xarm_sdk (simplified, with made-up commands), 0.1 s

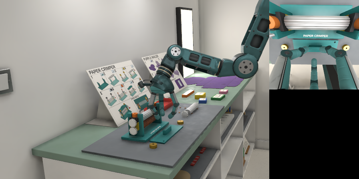R 516 -7 953, 0 0 -100, -83 -56 0, 39, tips 0 -28 153, 24 14 152, -24 14 152. Base. Camera 560 1089 1277, 6 -98 -19, -100 -4 -7
arm.set_servo_cartesian([516.0, -6.7, 953.2, -179.9, 0.0, -56.1])
arm.set_gripper_position(222)
arm.move_thumb(0.0, -27.6, 152.6)
arm.move_index(23.6, 13.6, 152.3)
arm.move_middle(-24.2, 14.0, 152.2)
base.move(0.0, 0.0, 0.0)

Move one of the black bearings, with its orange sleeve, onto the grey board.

arm.set_servo_cartesian([537.9, 5.7, 990.8, -180.1, 0.1, -56.0])
arm.set_gripper_position(225)
arm.move_thumb(0.0, -27.8, 152.5)
arm.move_index(23.9, 13.7, 152.2)
arm.move_middle(-24.5, 14.0, 152.2)
